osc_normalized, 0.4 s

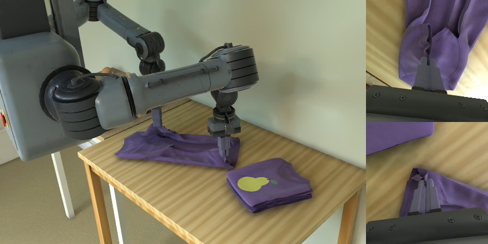R 512 -87 59, -1 -1 -100, -96 27 1, 3. L 408 169 92, -1 -1 -100, -68 -73 2, 3. Base. Camera -162 -980 777, 45 76 -47, 85 -53 -5

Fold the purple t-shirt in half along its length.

[0.063, -0.026, 0.012, -0.027, 0.026, 0.339, 0.92, 0.014, 0.090, 0.105, -0.028, 0.022, -0.066, 0.91, 0.000, 0.000, 0.000]
